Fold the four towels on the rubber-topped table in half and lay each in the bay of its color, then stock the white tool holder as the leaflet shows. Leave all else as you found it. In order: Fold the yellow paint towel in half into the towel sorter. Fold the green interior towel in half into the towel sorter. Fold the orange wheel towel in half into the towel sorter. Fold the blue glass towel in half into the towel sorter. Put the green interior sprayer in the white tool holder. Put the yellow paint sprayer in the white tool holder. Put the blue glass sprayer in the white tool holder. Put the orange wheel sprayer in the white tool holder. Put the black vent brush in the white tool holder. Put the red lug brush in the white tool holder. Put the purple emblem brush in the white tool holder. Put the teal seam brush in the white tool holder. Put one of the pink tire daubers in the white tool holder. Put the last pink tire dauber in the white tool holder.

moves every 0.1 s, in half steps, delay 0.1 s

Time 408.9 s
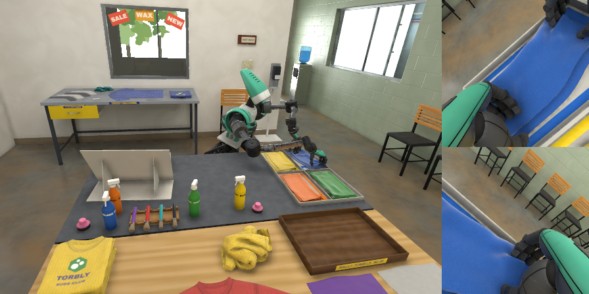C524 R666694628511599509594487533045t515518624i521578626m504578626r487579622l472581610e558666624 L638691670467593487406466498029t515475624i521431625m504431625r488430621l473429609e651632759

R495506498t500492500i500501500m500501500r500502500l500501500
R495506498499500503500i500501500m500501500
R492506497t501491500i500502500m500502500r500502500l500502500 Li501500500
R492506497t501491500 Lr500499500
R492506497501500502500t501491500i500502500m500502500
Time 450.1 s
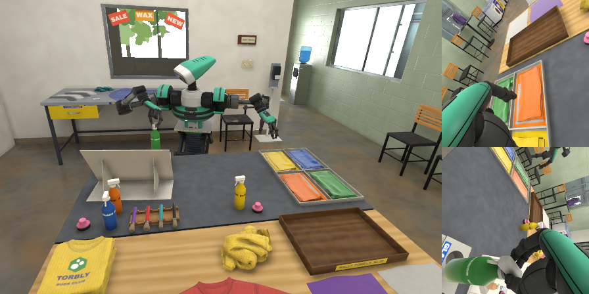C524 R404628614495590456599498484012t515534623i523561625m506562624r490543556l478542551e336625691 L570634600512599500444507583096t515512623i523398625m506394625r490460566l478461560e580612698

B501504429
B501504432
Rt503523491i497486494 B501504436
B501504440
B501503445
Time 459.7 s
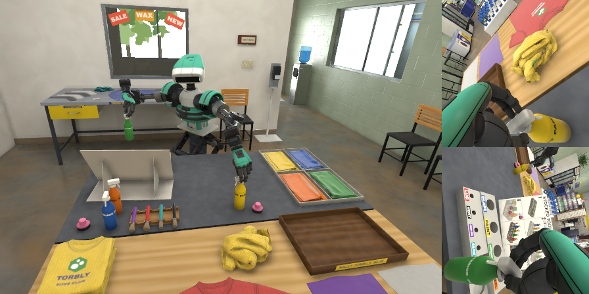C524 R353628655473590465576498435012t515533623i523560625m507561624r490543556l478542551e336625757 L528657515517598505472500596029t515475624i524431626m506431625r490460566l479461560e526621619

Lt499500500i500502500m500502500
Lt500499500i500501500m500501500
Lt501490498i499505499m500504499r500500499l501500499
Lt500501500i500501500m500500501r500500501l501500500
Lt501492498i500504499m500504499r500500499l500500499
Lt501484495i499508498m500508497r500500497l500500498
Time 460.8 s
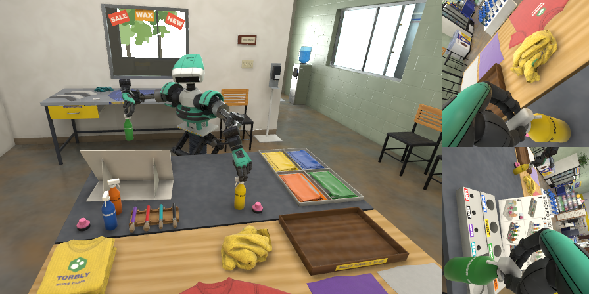C524 R353628655473590465576498435012t516533623i523561625m507561624r490543556l478542551e336625757 L528657515517598505472500596012t516465623i523438625m506438624r490460561l479460555e526621619

Ll500500498
Lr500499497l500500498
hold
hold
Lr499499499l500499499
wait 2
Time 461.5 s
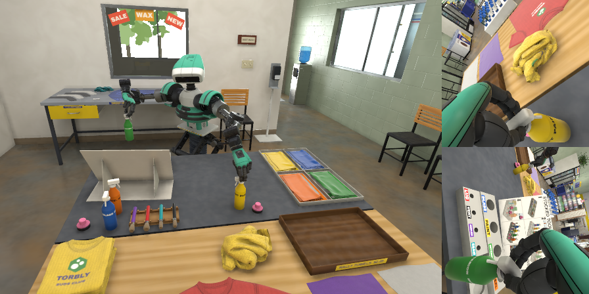C524 R353628655473590465576498435012t516534624i524561625m507561624r490543556l478542551e336625757 L528657515517598505472500596012t516465623i523438625m507438624r490458557l478459552e526621619

Lr500499499l500499499
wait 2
L500496502
L500494502
L500488504e506490504
L498482508
L499478510
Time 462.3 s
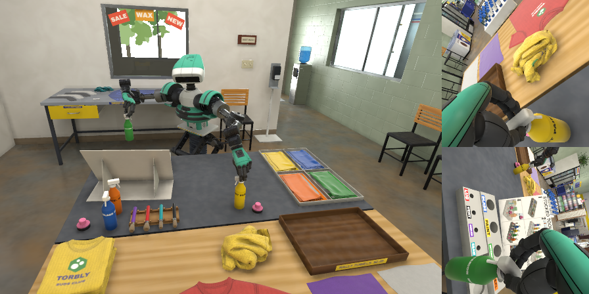C524 R353628655473590465576498435012t516534624i524561625m507561624r490543556l478542551e336625757 L528655515517598505472500596012t516465623i523438625m507438624r490458556l478458551e526620619

L497476510
L498476508
L498478508
Rt502523491i498485494 L498480508
L498482508
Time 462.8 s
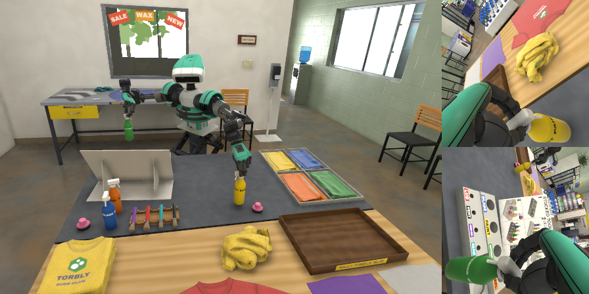C524 R353628655473590465576498435012t516534624i524561625m507561624r490543556l478542551e336625757 L528650517517598505472500596012t516465623i523438625m507438624r490458556l478458551e529619621

L498486508
L498490506
L500494502
hold
hold
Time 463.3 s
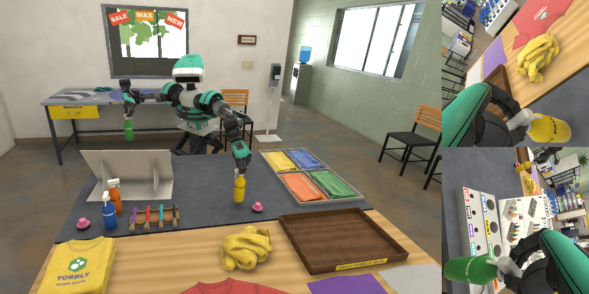C524 R353628655473590465576498435012t516533624i524560625m507561624r490543556l478542551e336625757 L527648518517598505472500596012t516465623i523438625m507438624r490458556l478458551e530618621

hold
L496494506
L493492510500502500500
L487488517500504500500
L479484521500506502500
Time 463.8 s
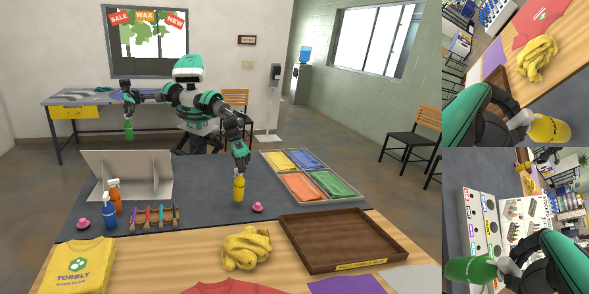C524 R353628655473590465576498435012t516533624i524560625m507561624r490543556l478542551e336625757 L526647519517598505473500596012t516465623i523438625m507438624r490458556l478458551e531618622

L473478527500508502500
L468478532500510500500
L464476538500510500500
L460474540500512500500
L458474542500514502500
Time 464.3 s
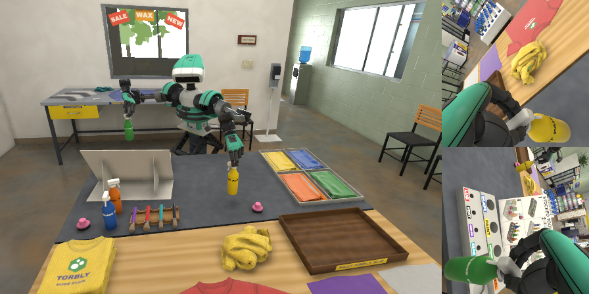C524 R353628655473590465576498435012t516533624i524560625m507561624r490543556l478542551e336625757 L518642528517598503481500598012t516465623i523438625m507438624r490458556l478458551e537617626

L456474544502514502500
L454476546502514500500
L454480546500514500500
L456482544500516500500
L456484542502516502500
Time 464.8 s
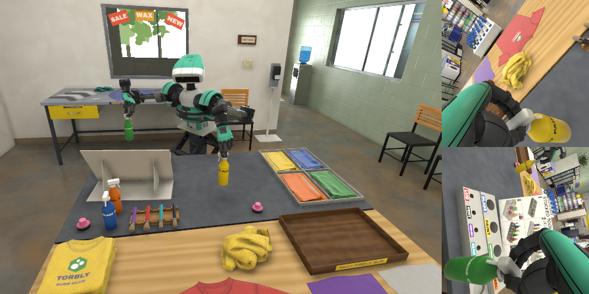C524 R353628655473590465576498435012t516533624i524560625m507561624r490543556l478542551e336625757 L507637540518598500494501600012t516465623i523438625m507438624r490458556l478458551e544614631

L454486542502516502500
L456490542500516500500
L454490546500518500500
L453490551500520502500
L451490553500520502500
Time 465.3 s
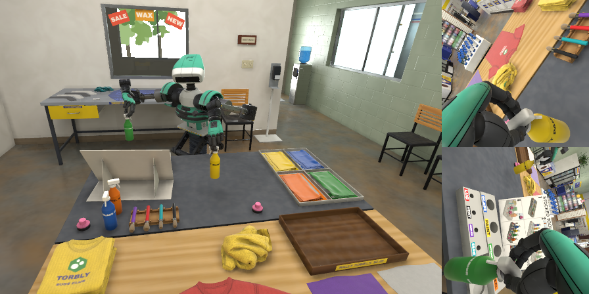C524 R353628655473590465576498435012t516533624i524560625m507561624r490543556l478542551e336625757 L495634552518598497510501599012t516465623i523438625m507438624r490458556l478458551e547611635

L449492553502522500500
L447492553502524500500
L447492555500524500500
L445492555500524500500
L443494553502524500500
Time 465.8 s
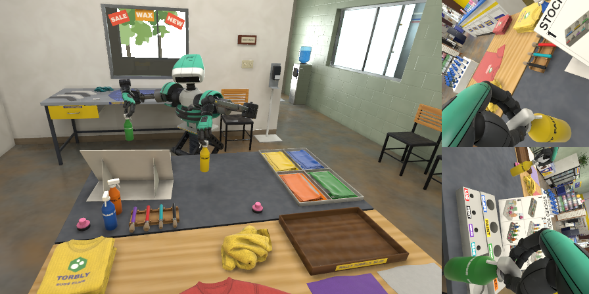C524 R353628655473590465576498435012t516533624i524560625m507561624r490543556l478542551e336625757 L481633567517598493531501595012t516465623i523438625m507438624r490458556l478458551e550609638

L443494551502526502500i499515495r500499500
L442494549500526502500
L444494547500526500500
L444496545500524500500
L442496539500524500500
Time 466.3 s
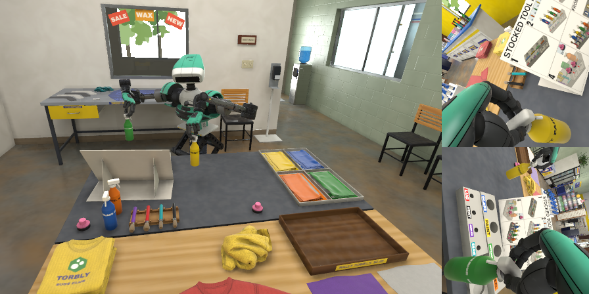C524 R353628655473590465576498435012t516533624i524560625m507561624r490543556l478542551e336625757 L466632581515598490553501585012t516465623i524439625m507438624r490457556l478458551e548610636

L442496533500524500500
L441498529500524502500
L443498527500524502500
L441498527500524500500e466510468
L437498527500524500500
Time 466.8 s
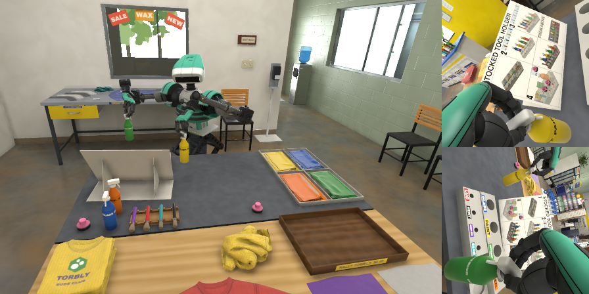C524 R353628655473590465576498435012t516533624i524560625m507561624r490543556l478542551e336625757 L450632590512598486571501571012t516465623i524439625m507438624r490457556l478458551e541614629

L435500527500526500500
L435502525500526500500
L437502523500524502500
L437500521500524502500
Rm499492497 L437502519500524500500
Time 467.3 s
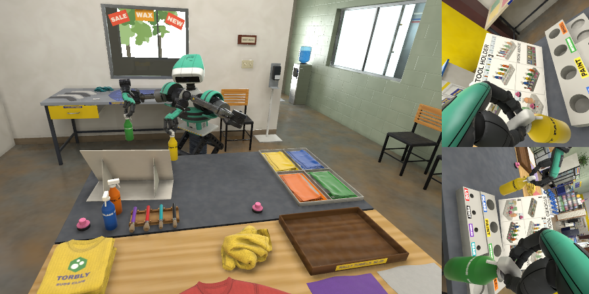C524 R353628655473590465576498435012t516533624i524560625m507561624r490543556l478542551e336625757 L433632597509598484585501552012t516465623i524439625m507438624r490457556l478458551e529618621

L439502517500522500500
L443502515500520500500
L447500513500518502500
L450500509500516502500
L452502506498514500500
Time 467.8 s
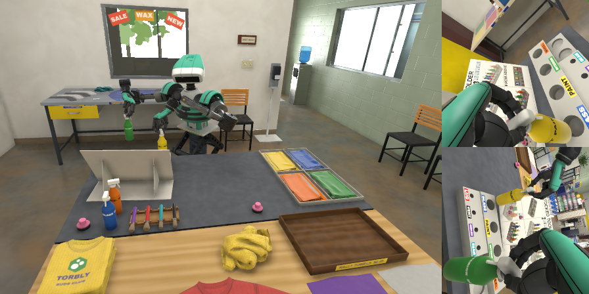C524 R353628655473590465576498435012t516534624i524560625m506562625r490543556l478542551e336625757 L417633602506598483594501535012t516465623i524439625m507438624r490457556l478458551e515622615

L456504502498510500500
L458504500500508502500
L458504500500508502500e470498494
L458504500500508500500t504473487m498513494
L460502500500506500500
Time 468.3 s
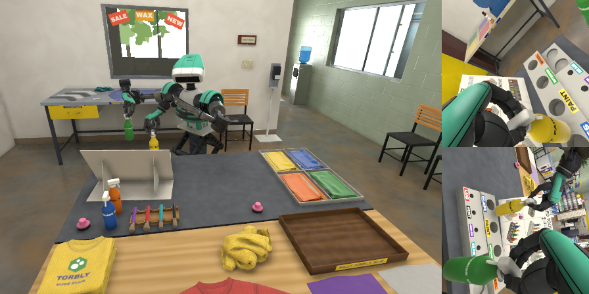C524 R353628655473590465576498435012t516534624i524560625m506562625r490543556l478542551e336625757 L405635602504598482597501526012t516465623i524439625m507438624r490457556l478458551e504623613

L460506500500506502500
L462504500498506502500
L466506500498506500500
L468504502500506500500
Rt504523490 L470504502
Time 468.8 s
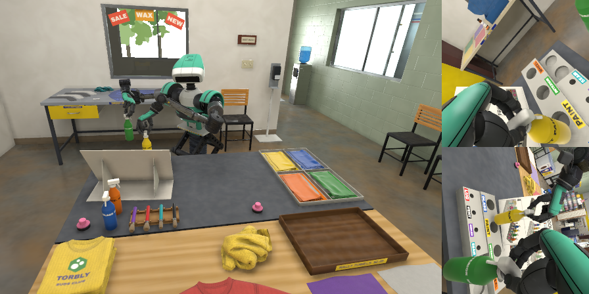C524 R353628655473590465576498435012t516534624i524560625m506562625r490543556l478542551e336625757 L394637602503598482598500521012t516465623i524438625m506438624r490457556l478458551e495624612

L476502501498504502500
L480502501
L488500501500502500500
L492498500
hold
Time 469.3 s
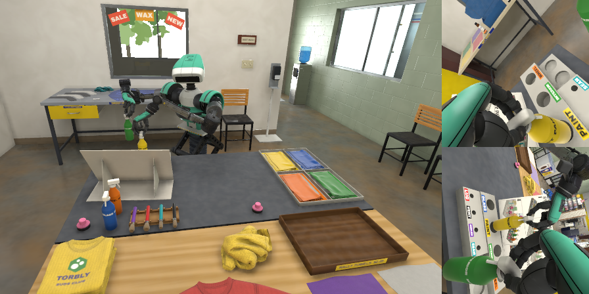C524 R353628655473590465576498435012t516534623i524561625m506562625r490543556l478542551e336625757 L389638603503598482598501518012t516465623i524438625m506438624r490457556l478458551e489624612

Lt504473488i497516494
hold
hold
L500498500
L500500500
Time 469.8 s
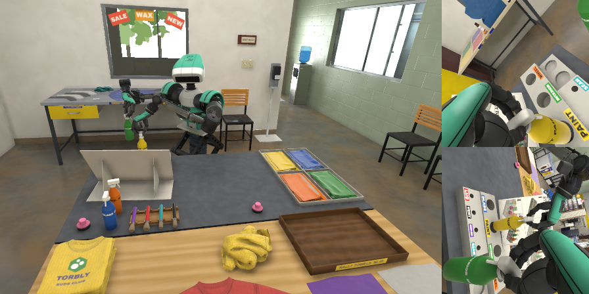C524 R353628655473590465576498435012t516534623i524561625m506562625r490543556l478542551e336625757 L388638602502598482598501518012t516465623i524438625m506438624r490457556l478458551e489624612

Rt503523491i496484493m500491496 L500502500500500502500
L502502498
L502502498502500502500
Ri498485494 L502504498
L500506498
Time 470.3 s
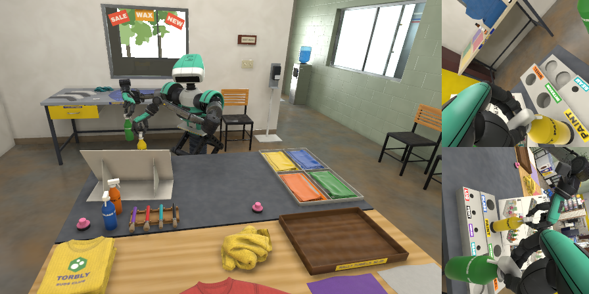C524 R353628655473590465576498435012t516533623i522561625m507561624r490543556l478542551e336625757 L388640602501598483598502518012t516465623i524438625m506438624r490457556l478458551e489625613

L500504500
L500504502
L502504502
L502504500
hold
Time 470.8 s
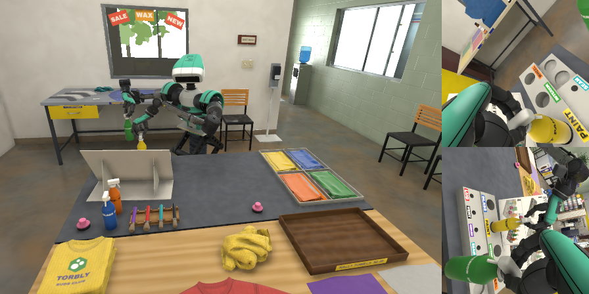C524 R353628655473590465576498435012t516534623i522561625m507561624r490543556l478542551e336625757 L388642601501598483598502518012t516465623i524438625m506438624r490457556l478458551e490626613

L500500502
L500498502
Lt503473488i497516493m500512495
Rt502523491i499485494
hold
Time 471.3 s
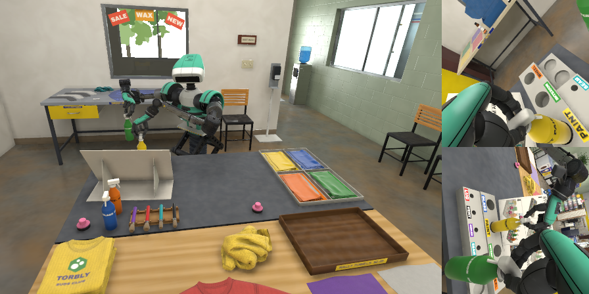C524 R353628655473590465576498435012t516534623i522561625m507561624r490543556l478542551e336625757 L388642601501598483598502518012t516465623i524438625m506438624r490457556l478458551e490626613

hold
hold
hold
L502498502
hold
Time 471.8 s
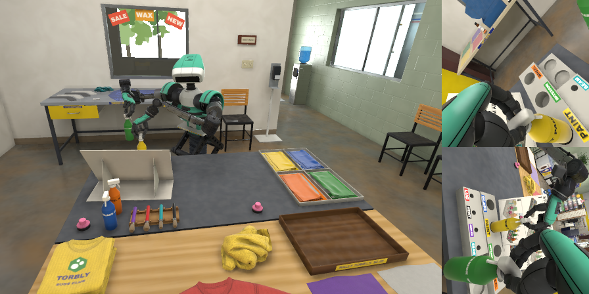C524 R353628655473590465576498435012t516533623i524561625m507561624r490543556l478542551e336625757 L388642601501598483598502518012t516465623i523438625m506438625r490457556l478458551e490626613

L502496502
L502496502
L502500502
L502502502
L500502502
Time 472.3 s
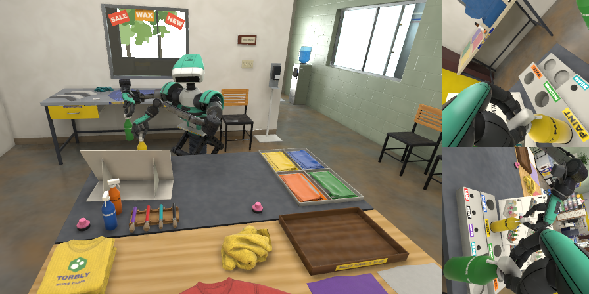C524 R353628655473590465576498435012t516533623i524561625m507561624r490543556l478542551e336625757 L388642602501598483598502518012t516465623i523438625m506438625r490457556l478458551e490626613

L500502502
L500504502
L500504502
L500504502
L502502500
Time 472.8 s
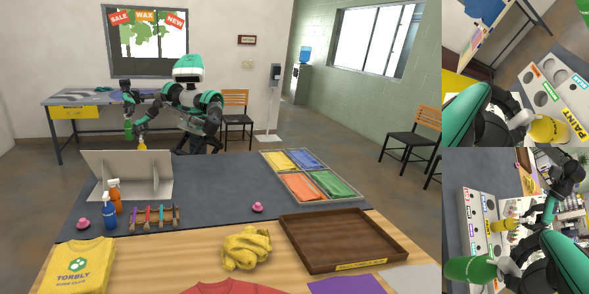C524 R353628655473590465576498435012t516533623i524561625m507561624r490543556l478542551e336625757 L388644602501598483598502518012t516465623i523438625m506438625r490457556l478458551e491627613

L502502500t502474488
L500502502
L500500502
hold
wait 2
L502500502
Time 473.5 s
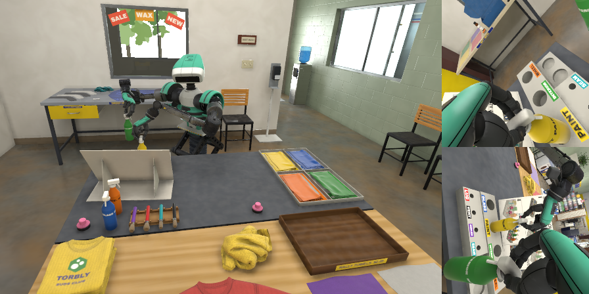C524 R353628655473590465576498435012t516533623i524561625m507561624r490543556l478542551e336625757 L388645602501598483598502518012t515465623i523438625m506438625r490457556l478458551e491627613

L500502502
L500504500
L500504500
L502506502
L502508502
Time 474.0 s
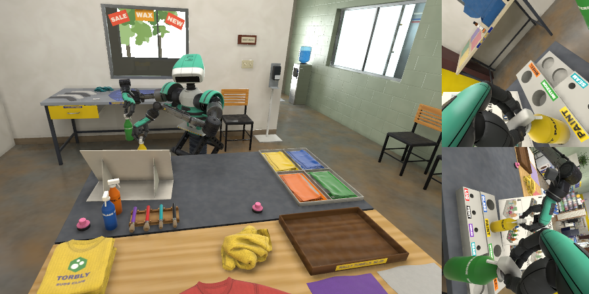C524 R353628655473590465576498435012t516533623i524560625m507561624r490543556l478542551e336625757 L388647602501598483598502518012t515465623i523438625m506438625r490457556l478458551e491628613

L502510502
L500512502
L500512502
L500510500
L502510500
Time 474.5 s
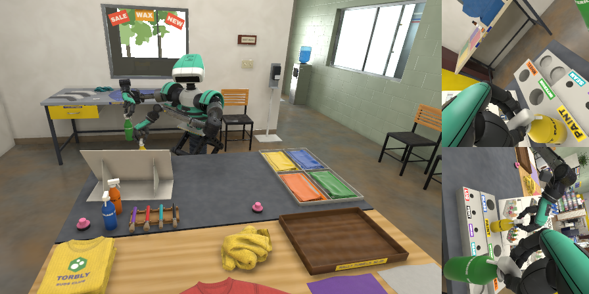C524 R353628655473590465576498435012t516533623i524561625m507561624r490543556l478542551e336625757 L388650602501598483598502518012t515465623i523438625m506438625r490457556l478458551e492630613

L502510500
L502510502
L500510502
L500508502
L500506502
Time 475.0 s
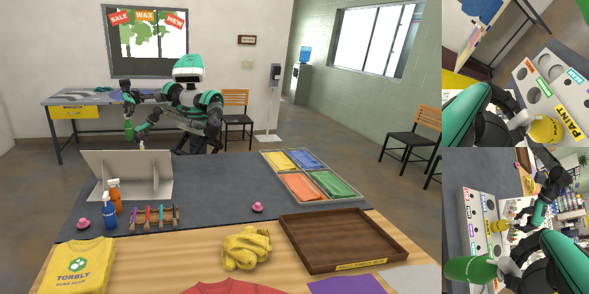C524 R353628655473590465576498435012t516533623i524561625m507561624r490543556l478542551e336625757 L388654602501598483598502518012t515465623i523438625m506438625r490457556l478458551e493631614

L502504502
hold
L502502500
hold
L500502500502500500500
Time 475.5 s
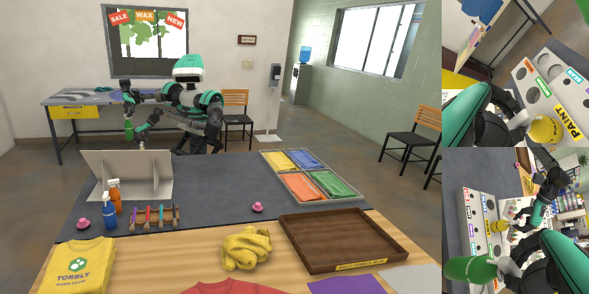C524 R353628655473590465576498435012t516533623i524561625m507561624r490543556l478542551e336625757 L388655602501598483598502518012t515465623i523438625m506438625r490457556l478458551e493631614

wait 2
Lt503480493i498512496m500510496
Lt501493498i499504499m500503499
Lt500501500i500499500m500499500
Li500499500
Lt500501500i500498500m500498500
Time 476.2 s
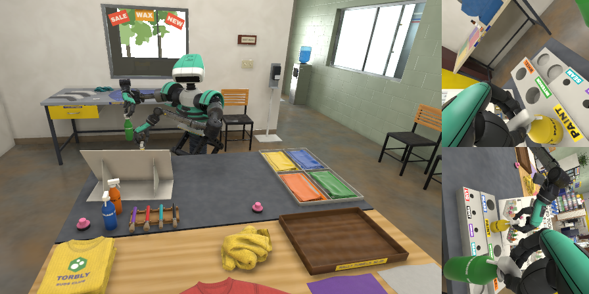C524 R353628655473590465576498435012t516533623i524560625m507561624r490543556l478542551e336625757 L388655602501599483598502518015t515467623i523437625m506437625r490457556l478458551e493632614

hold
Lt500502500i500497500m500497500
Lt500503500
Lt500503499i500499500
Lt500503500r500501501l500500501
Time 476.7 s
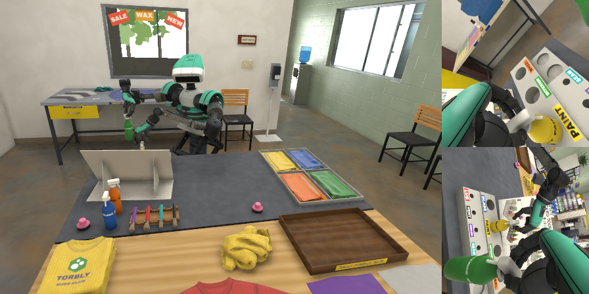C524 R353628655473590465576498435012t516533623i524561625m507561624r490543556l478542551e336625757 L388655602501599483598502518022t515470623i523434625m507433625r490457556l478458551e493632614

Lt500505500i500497500m500497500r500503503l500502504
Lt500505501i501496500r500502506l500501503
Lt500504501m500497500r500501506l500501504
Lr500500503l500500503
Lt500504501i500496501m500497501r500500502l500500503
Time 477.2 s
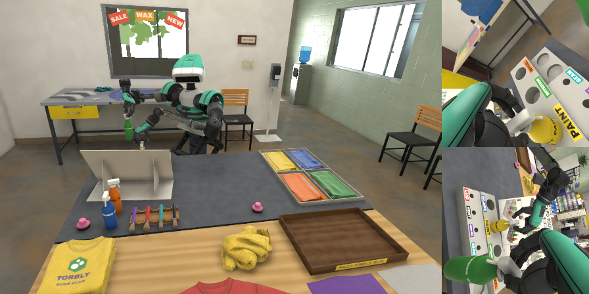C524 R353628655473590465576498435012t516533623i524560625m507561624r490543556l478542551e336625757 L388655602501599483598502518031t515476624i524430625m507430625r490459562l478460555e493632614

L502496502r500500502
Li500498500m500498500
Rt501523491i498486495m499491496 L500498500r500500502l501502502
Lr500500502
hold
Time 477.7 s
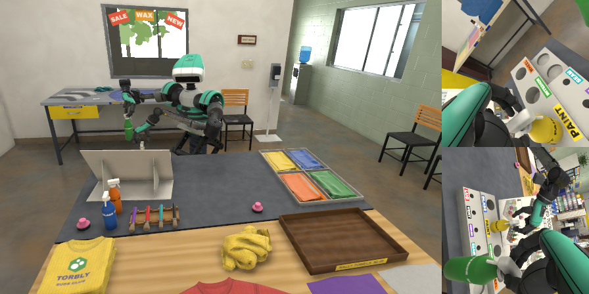C524 R353628655473590465576498435012t516533623i524561625m507561624r490543556l478542551e336625757 L388655602501599483598502518037t515480625i524427625m507427625r490460565l478461559e493632614

hold
hold
L502494500t500501500i500499500m500499500
L502490500i500498500m500498500
L500484502
L500478502t500502500
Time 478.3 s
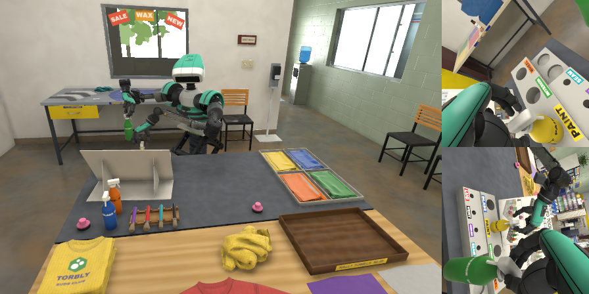C524 R353628655473590465576498435012t516533623i524560625m507561624r490543556l478542551e336625757 L388654602501599483598502518039t515480625i524426625m507426625r490460566l479461559e493631614

L500474500i500499500m500499500
L500472500i500499500m500499500
L500470500e498482496
L500468502t500501500i500499500m500499500
L502470502
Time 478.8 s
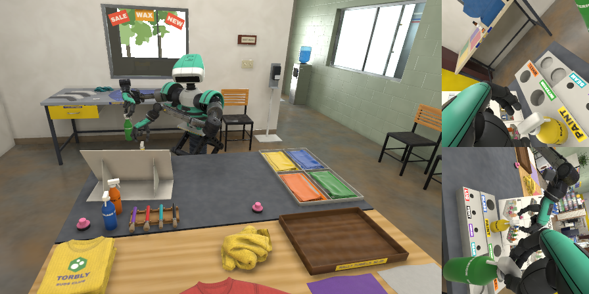C524 R353628655473590465576498435012t516533623i524560625m507561624r490543556l478542551e336625757 L388647602501599483598502518042t515482625i524424625m507424625r490460566l479461559e491628613

L502472502
L508476498500500502500
L516476495
L530476492500498502500
L544476490
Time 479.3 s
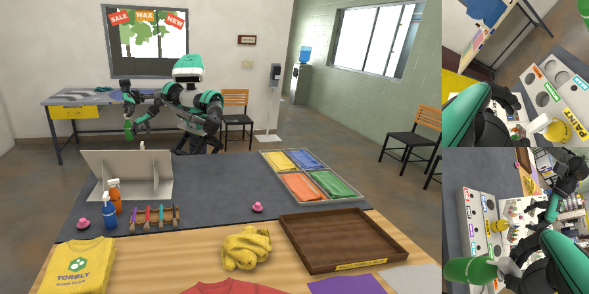C524 R353628655473590465576498435012t516533623i524560625m507561625r490543556l478542551e336625757 L390640601500599483598503518044t514483625i524424625m507424625r490460566l479461559e492625612

L555476487502496504500
Rt503523491 L563476485504496504500
L571476482504496504500
L573478482502496504500
L575478482502496504500
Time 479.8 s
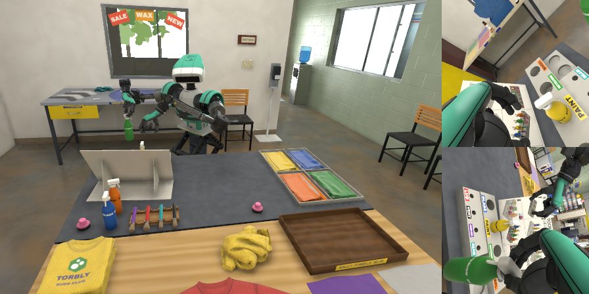C524 R353628655473590465576498435012t516533623i524560625m507561624r490543556l478542551e336625757 L405634597498599486598506521044t514483625i524424625m507424625r490460566l479461559e506624613

L575480482504496502500
L571482482504496502500
L565482485504496502500
L557484485502496502500
L547488488502496502500
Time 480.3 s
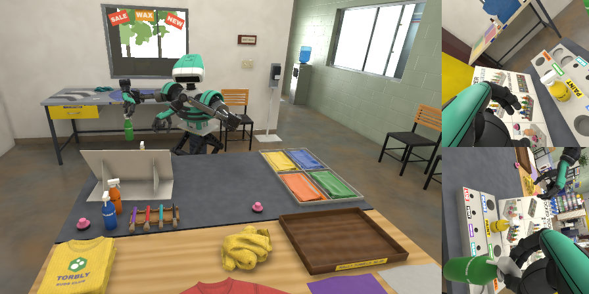C524 R353628655473590465576498435012t516533623i524560625m507561624r490543556l478542551e336625757 L424629591495599488597508525044t514483625i524424625m507424625r490460566l479461559e523621618

L534492492502498502500
L522494495
L512498497
hold
hold
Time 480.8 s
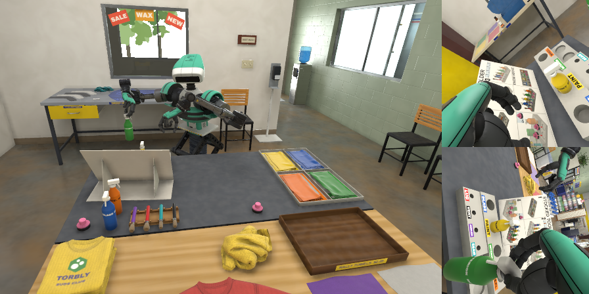C524 R353628655473590465576498435012t516533623i524560625m507561624r490543556l478542551e336625757 L432627589494599489596509527044t514483625i524424625m507424625r490460566l479461559e530619621

hold
B500498502
B501493509
B502485519
B504476529
B505468539
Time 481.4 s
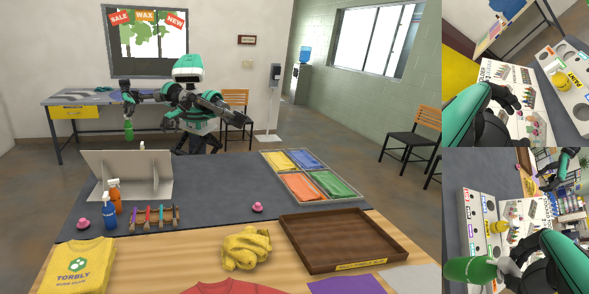C524 R353628653474590465578498437012t516533623i524560625m507561624r490543556l478542551e332625755 L434627589494599489595509529044t514483625i524424625m507424625r490460566l479461559e530619625

B507461548
B508454556
B509449563
B511445569
B512440574
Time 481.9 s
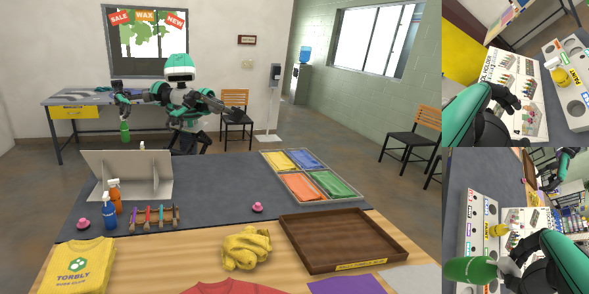C524 R349628645481590460588498453012t516533623i524560625m507561624r490543556l478542551e310625741 L440627598496599488588509547044t514483625i524424625m507424625r490460566l479461559e529619651

B512437578
B513436580
B513436581
B513436580
L501500498 B513437578
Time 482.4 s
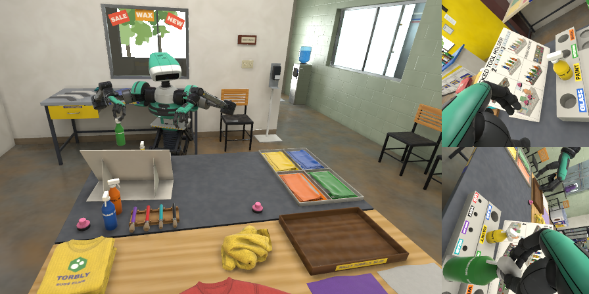C524 R346628631493590456598498481012t516533623i524560625m507561624r490543556l478542551e281625711 L447627612500599487571509570044t514483625i524424625m507424625r490460566l479461559e517619689

B512440574
B510444569
B509449564
B508454557
B507461549
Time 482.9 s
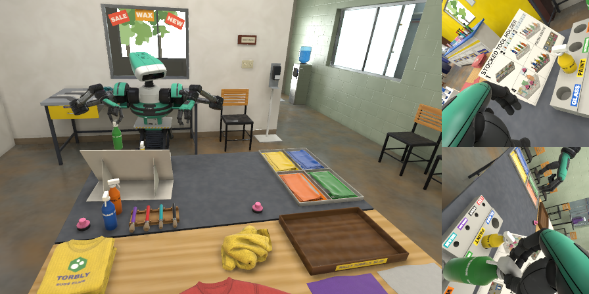C524 R347628618505590456600498508012t516533623i524560625m507561624r490543556l478542551e263625678 L449627627504599488549509587044t514483625i524424625m507424625r490460566l479461559e497619719

B506468540
B504475530
B502483520
B501492510
hold
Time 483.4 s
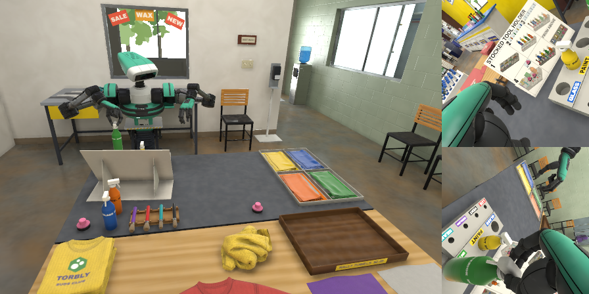C524 R349629611511590458598498522012t516533623i524560625m507561624r490543556l478542551e258625659 L449627633505599488537509593044t514483625i524424625m507424625r490460566l479461559e483619732

hold
hold
hold
hold
hold
